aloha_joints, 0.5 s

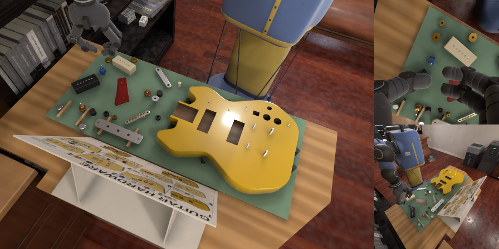R joints 133 40 -133 104 -70 28 22, 761 -317 117, -1 1 -100, -58 82 1, 15, tips 0 -19 158, 15 18 160, -15 18 160. Torso joints 550. Base. Camera 1154 243 716, -47 -24 -85, -56 82 8
[2.314, 0.691, -2.321, 1.812, -1.214, 0.486, 0.380, 0.10, 0.000, -0.019, 0.158, 0.015, 0.018, 0.160, -0.015, 0.018, 0.160, 0.550, 0.000, 0.000, 0.000]

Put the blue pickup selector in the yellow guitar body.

[2.255, 0.710, -2.321, 1.821, -1.194, 0.418, 0.365, 0.09, 0.000, -0.018, 0.158, 0.015, 0.018, 0.160, -0.015, 0.018, 0.160, 0.550, 0.000, 0.000, 0.000]
